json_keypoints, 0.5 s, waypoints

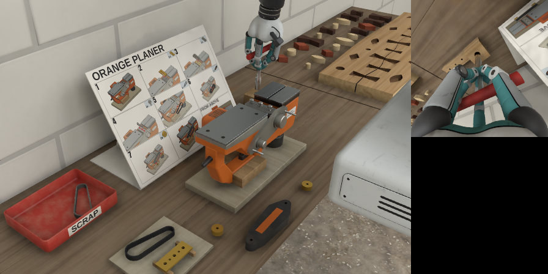R 657 -397 150, 12 0 -99, 99 -4 12, 3, tips 0 -9 145, 9 -4 148, 6 8 146, -6 7 146, -9 -4 147. Base. Camera -1 673 698, 53 -65 -54, -78 -63 0
{"arm": {"points": [642.5, -396.5, 269.4, 645.8, -396.4, 148.9, 668.6, -397.4, 151.7], "thumb": [0.0, -9.1, 145.3], "index": [9.2, -4.3, 147.9], "middle": [6.1, 7.7, 146.5], "ring": [-6.2, 7.3, 146.2], "little": [-9.0, -4.2, 147.3]}, "base": [0.0, 0.0, 0.000]}

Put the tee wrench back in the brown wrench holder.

{"arm": {"points": [643.4, -396.0, 250.4, 632.1, -395.6, 128.3, 682.5, -397.4, 134.2], "thumb": [0.0, 16.1, 125.7], "index": [-13.8, 4.9, 132.0], "middle": [-16.7, -22.0, 113.8], "ring": [16.8, -20.3, 114.4], "little": [12.7, 2.5, 131.8]}, "base": [0.0, 0.1, 0.000]}
